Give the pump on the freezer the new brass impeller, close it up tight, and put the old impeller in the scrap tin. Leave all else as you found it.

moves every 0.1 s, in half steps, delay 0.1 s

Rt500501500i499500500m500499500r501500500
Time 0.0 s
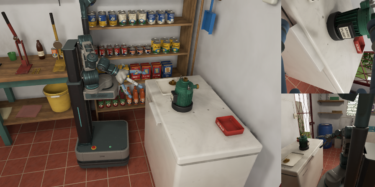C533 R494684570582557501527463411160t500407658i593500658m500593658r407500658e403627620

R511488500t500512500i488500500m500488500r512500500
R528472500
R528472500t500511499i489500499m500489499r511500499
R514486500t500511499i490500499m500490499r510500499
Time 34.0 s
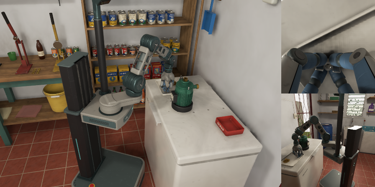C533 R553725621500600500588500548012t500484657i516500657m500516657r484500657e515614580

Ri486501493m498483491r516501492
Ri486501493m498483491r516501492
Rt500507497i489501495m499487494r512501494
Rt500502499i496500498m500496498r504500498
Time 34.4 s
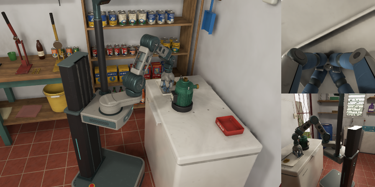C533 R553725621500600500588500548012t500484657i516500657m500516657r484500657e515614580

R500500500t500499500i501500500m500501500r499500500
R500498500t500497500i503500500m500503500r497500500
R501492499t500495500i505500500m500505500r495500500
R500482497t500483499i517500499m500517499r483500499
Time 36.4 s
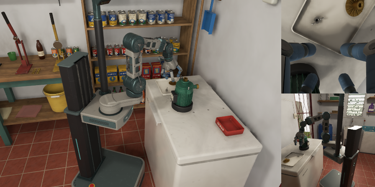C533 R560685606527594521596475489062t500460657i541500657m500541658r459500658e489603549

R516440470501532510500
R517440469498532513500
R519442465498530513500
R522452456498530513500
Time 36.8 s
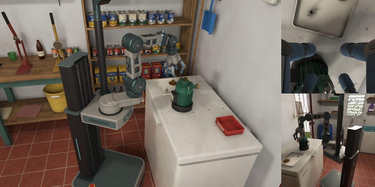C533 R564672599523596515593483466062t500459657i541500657m500541658r459500658e489603549

R526466449497530511500
R526480449498526510500
R525490451499524507500
R519496462499518504500
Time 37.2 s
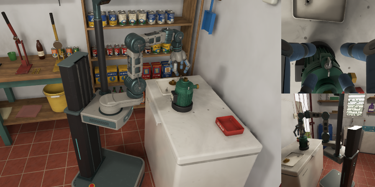C533 R569667588518598510585489448062t500459657i541500657m500541658r459500658e493603548

R513498476500512503500
R506500489
R501500496500502500500
hold
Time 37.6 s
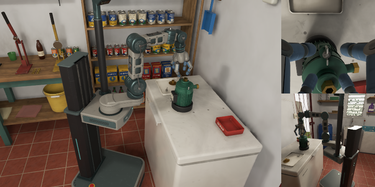C533 R571667585518598509582490443062t500459657i541500657m500541658r459500658e494603548

hold
R501508501497500503500t500505500i495500500m500494500r506500500
R503516500496500507500
R504518501496500510500t500505500i495500500m500494500r506500500
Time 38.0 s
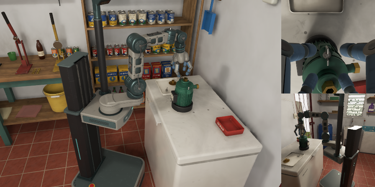C533 R571668585515599507582491444055t500463657i538500657m500537658r463500658e496604549

R504516501496500510500t500505500i495500500m500494500r506500500
R504516501494500511500t500505500i495500500m500494500r506500500
R504516501494500511500t500505500i495500500m500494500r506500500
R504516501494500511500t500505500i495500500m500494500r506500500
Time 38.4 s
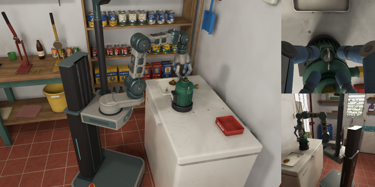C533 R572672585507600503583496444042t500469657i532500657m500530658r470500658e502604552

R506514500496500510500t500505500i495500500m500494500r506500500
R504512501496500510500t500505500i495500500m500494500r506500500
R503510500497500508500t500505500i495500500m500494500r506500500
R500508500t500505500i495500500m500494500r506500500
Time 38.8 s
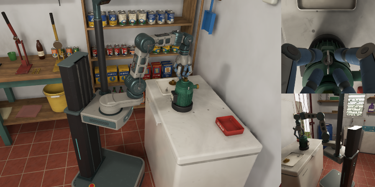C533 R572675586500600500583500444029t500475658i526500657m500523658r477500658e507606555

R500506500t500505500i495500500m500494500r506500500
R500504500t500505500i495500500m500494500r506500500
Rt500505500i495500500m500494500r506500500
R500502500t500505500i495500500m500494500r506500500
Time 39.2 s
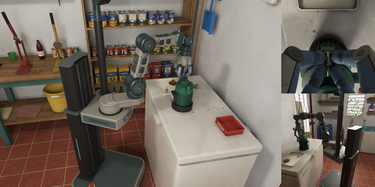C533 R572676586500600500583500444016t500481658i520500657m500516658r484500658e507606555

Rt500505500i495500500m500494500r506500500
Rt500505500i495500500m500499499r501500499
Ri495500500
Rt500500499i495500500
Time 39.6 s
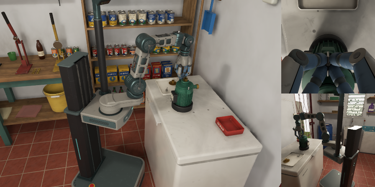C533 R572676586500600500583500444010t500486658i515500658m500515658r485500658e507606555

R500500500500496500500t500504498i496500498m500493497r507500497
R501500499500470500500t500512494i485500491m500482491r518500491
R500500500500438500500t500516492i480500487m500477487r523500487
R500500500500414500500t500514492m500479488
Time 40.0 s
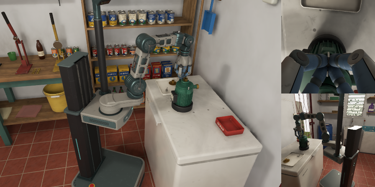C533 R572676586500600500593500464005t500488657i513500657m500512657r487500657e508606554

R500500500500400500500t500515491i478500486m500477486r524500485
R500498500500394500500t500517490i475500484m500475484r527500483
R500498500500392500500t500518489i473500481m500472482r529500481
R500498500500392500500
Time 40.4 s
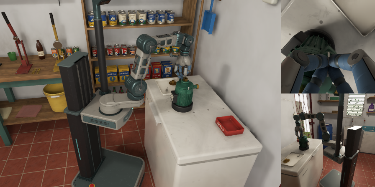C533 R572676585500600500592500539004t500489657i513500657m500512657r488500657e509606551

R500498500500400500500m500473482
R500498500500438500500
R500498500500476500500
Rt500516491i476500485m500476485r525500484
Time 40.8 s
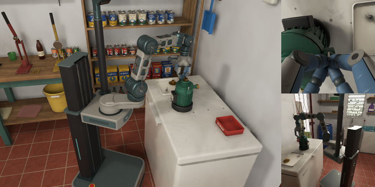C533 R572676585500600500564500577004t500489657i512500656m500511657r488500657e510606550

Rt500512493i481500488m500481489r521500488
Rt500509495i485500491m500485492r516500491
R500498500500496500500t500503498i495500497m500495497r506500497
R500498500500490500500t500499500i501500500m500501500r499500500
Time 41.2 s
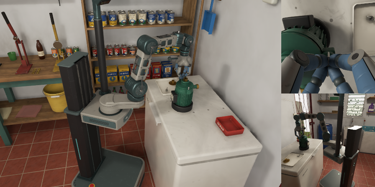C533 R572676585500600500563500578005t500488657i513500657m500512657r487500657e510606550

R500498500500488500500t500497500i503500500m500503500r497500500
R501498501501488499500t500496500i504500500m500505500r496500500
R504496501504498493500t500483500i517500500m500518500r483500499
R507492504510510485500t500473500i530500499m500527500r470500498
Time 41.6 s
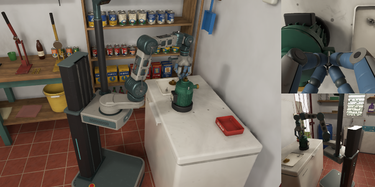C533 R573675586503600501558498582019t500481657i520500657m500519657r480500658e509606549

R507490507513518479500t500478500i522500500m500522500r474500498
R508490506514520475500t500489500i511500500r487500500
R510490507516520476500m500504500r498500501
R511490506516518479500r502500501
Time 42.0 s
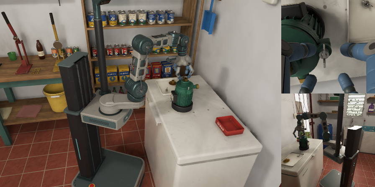C533 R575673588520597510567479572062t500460657i541500657m500540657r457500657e501604544

R517494497510512487500
R526498492
R537500503
R542500523
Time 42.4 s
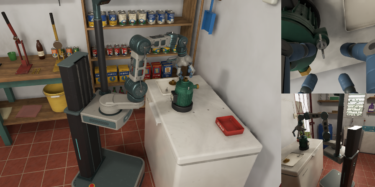C533 R581672588526596513569472567062t500460657i541500657m500540657r459500657e501604543

R525500543
R499500551
R470498543
R450498526
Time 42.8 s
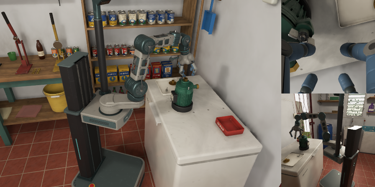C533 R582672596526596513569472567061t500460657i541500657m500540657r459500657e504605549

R445500495
R455502466
R484502449t500497501
R512500446t500496501
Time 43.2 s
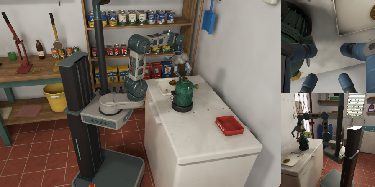C533 R574672592526596513569472567060t500462657i541500657m500540657r459500657e497604543

R540500464t500496501
R554498489
R551500520
R532500544
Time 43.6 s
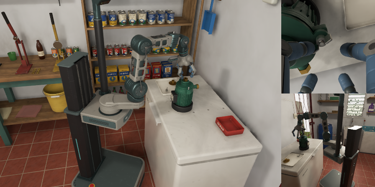C533 R583672589525596513569473567065t500456658i541500657m500540657r459500657e504604545

R501500552t500503500
R471498548t500504499
R450498526t500504499
R441500499
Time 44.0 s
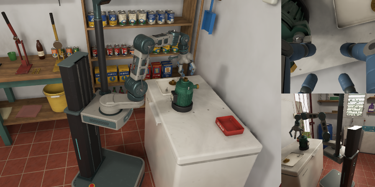C533 R579672597526596513569472567059t500462657i541500657m500540657r459500657e503604548

R457502467
R482502447t500497501
R513502448t500496501
R537500461t500496501
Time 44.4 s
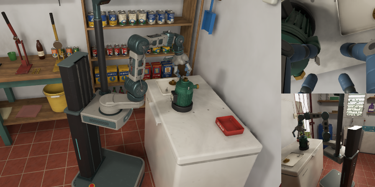C533 R575672589526596513569472567060t500461657i541500657m500540657r459500657e497604542

R552498491t500497501
R554500518
R532500544
R504500555t500503499
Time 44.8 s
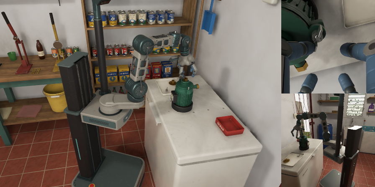C533 R584672591525596513569473567065t500456658i541500657m500540657r459500657e505605547

R473498546
R452498528t500504499
R443500499
R452502468
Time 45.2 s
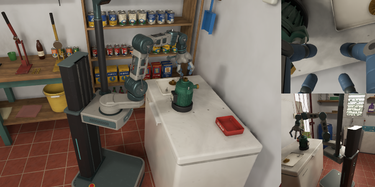C533 R577671597526596513569472567058t500463657i541500657m500540657r459500657e500604547

R481502449t500497501
R509500446t500496501
R537500464t500495501
R554498486
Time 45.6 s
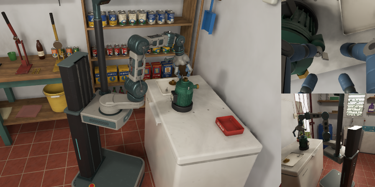C533 R577671588526596513569472567062t500459658i541500657m500540657r459500657e499604542

R552500516
R535500541
R504500552
R475498549t500503499
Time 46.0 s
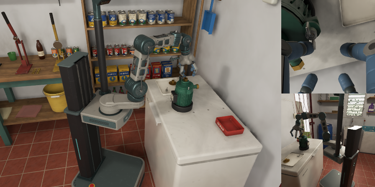C533 R584672594525596513569473567065t500456658i541500657m500540657r459500657e506605548

R453498526t500504499
R443500502
R458502480
R478498471500500500500t500497501
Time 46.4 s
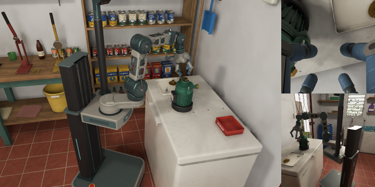C533 R575671595526596513569472567059t500463656i541500657m500540657r459500657e499604546

R492484477499498501500
R495468483497494503500t500496501
R493472479493486504500
R490486473489480506500
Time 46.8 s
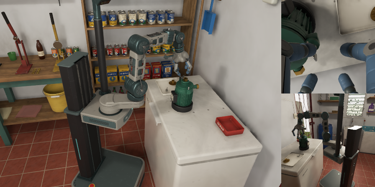C533 R573666591524596512565475571062t500459657i541500657m500540657r459500657e497604543

R489496469487476507500t500501500
R489500469487478507500t500501500
R493502479493486504500
hold
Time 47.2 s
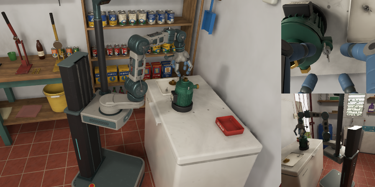C533 R571666585519598508555483582062t500460657i541500657m500540657r459500657e497604542

hold
hold
R501502501496494507500t500505500i495500500m500495500r505500500
R504504501493486513500
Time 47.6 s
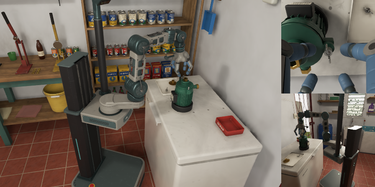C533 R571666585517598507553485583060t500461658i540500657m500539657r460500657e499604543

R508508503490482515500t500505500i495500500m500495500r505500500
R508510503491480517500t500505500i495500500m500495500r505500500
R504518504491482517500t500505500i495500500m500495500r505500500
R504526501494484514500t500505500i495500500m500495500r505500500
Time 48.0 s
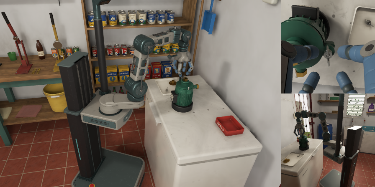C533 R572669585504600501542497590046t500468657i533500657m500533657r466500657e507605548

R504530501497490508500t500505500i495500500m500495500r505500500
R501530499499496504500t500505500i495500500m500495500r505500500
R500528500t500505500i495500500m500495500r505500500
R499522501t500505500i495500500m500495500r505500500
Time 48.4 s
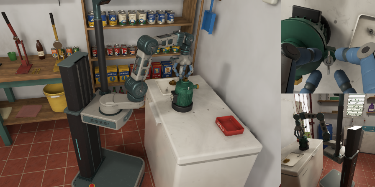C533 R572675585500600500538500592034t500474658i527500657m500527657r472500657e510606549

R500512500t500505500i495500500m500495500r505500500
R500504500t500505500i495500500m500495500r505500500
Rt500505500i495500500m500495500r505500500
Rt500505500i495500500m500495500r505500500
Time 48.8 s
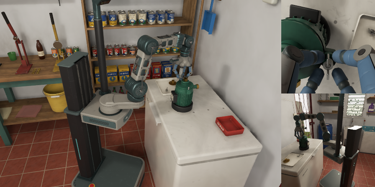C533 R572677586500600500538500592022t500480658i522500657m500521657r478500657e510606549

Rt500505500i495500500m500495500r505500500
R499500499500492500500t500501500i495500500m500495500r505500500
R500500500500456500500i495500500m500495500r505500500
R500500500500416500500i499500500m500499500r502500500
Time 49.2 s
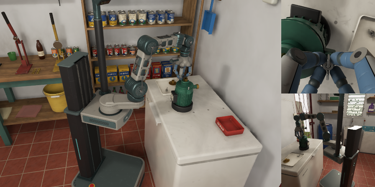C533 R572677586500600500525500597016t500482658i517500658m500517658r482500658e511606549

R501500499500396500500t500506498i495500497m500495497r505500497
R501500499500392500500t500510496i489500494m500489494r511500494
R500500500500390500500t500511494i484500491m500484491r515500491
R500498500500390500500t500510495
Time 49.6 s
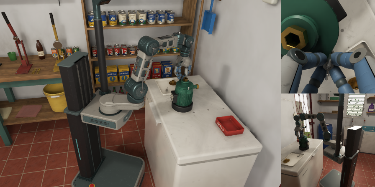C533 R572677586500600500449500586012t500485657i517500657m500516657r484500657e512607547

R500498500501390499500r514500493
R500496500501392499500
R500496500500392500500
R500496500500398500500
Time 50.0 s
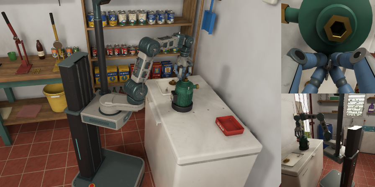C533 R572677586500600500403500523012t500485657i516500657m500516657r484500657e513608545

R500496500500436500500
R501490499500476500500
R500488500
R500488500
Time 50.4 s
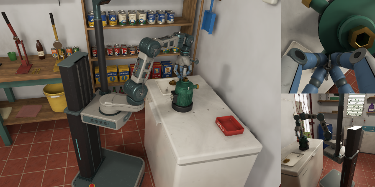C533 R572675586500600500400500494012t500485657i516500657m500516657r484500657e513608545

R500492500
hold
hold
Rt500507497i489501495m500489495r510501495
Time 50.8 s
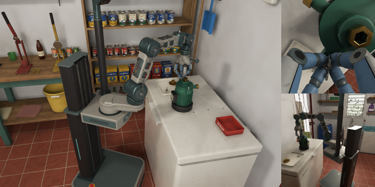C533 R572674586500600500400500494012t500485657i516500657m500516657r484500657e513608545

R499498499t500503499i496500498m500496498r503500498
Rt500499500i501500500m500501500r499500500
R500498500t500497500i503500500m500503500r497500500
Rt500495500i505500500m500505500r495500500
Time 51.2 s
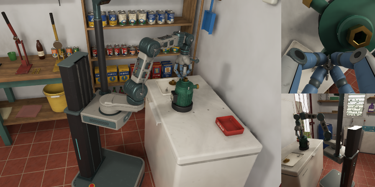C533 R572674585500600500400500495016t500483658i518500657m500518658r482500657e513608545

Rt500484500i515500500m500515500r484500500
Rt500487500i513500500m500513500r487500500
Ri509500500m500509500r491500500
Rt500498500i503500500
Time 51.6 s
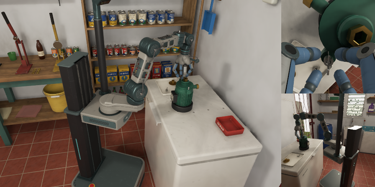C533 R572674586500600500400500495043t500469658i530500657m500530658r469500657e513608545

hold
hold
R499494499i502500500
R499486499
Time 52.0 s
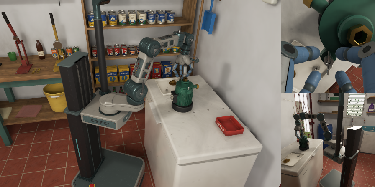C533 R572673586500600500400500495044t500468658i531500657m500531658r468500657e513608545

R500478500i501500500
R500474500
R500482500
Ri499500500
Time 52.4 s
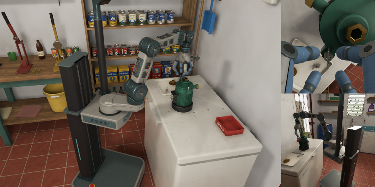C533 R572669586500600500400500495044t500468658i532500657m500531658r468500657e513608545

hold
hold
R500498500501508499500t500491500i509500500m500509500r491500500
R500498500501516499500
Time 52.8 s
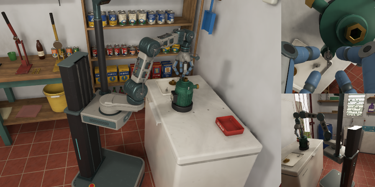C533 R572669586500600500400500497048t500466658i533500657m500533658r467500657e513608545

R501498499500520500500
R500498500500520500500
R500498500501520499500
R499496499501520499500
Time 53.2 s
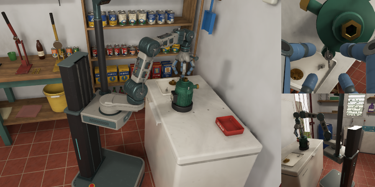C533 R572668586501600501401501512062t500459658i540500657m500540658r460500657e512608545

R499496499503524500500
R500498500503528500500
R500496500503532500500
R500496500501536499500
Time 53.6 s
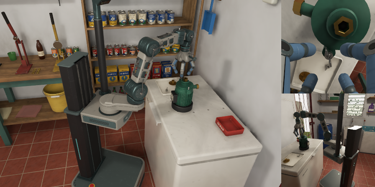C533 R572667586502600502405501532062t500459658i540500657m500540658r460500657e512607544

R500496500501536499500
R500496500503536500500
R500496500503536500500
R499496499503536500500
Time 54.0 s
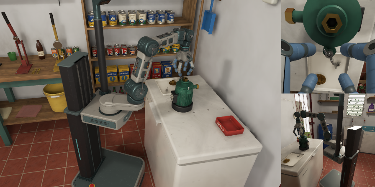C533 R573667586503600503417501556062t500459658i540500657m500540658r460500657e511607544

R499496499503536500500
R499496499503536500500
R500498500503536500500
R500496500503536500500
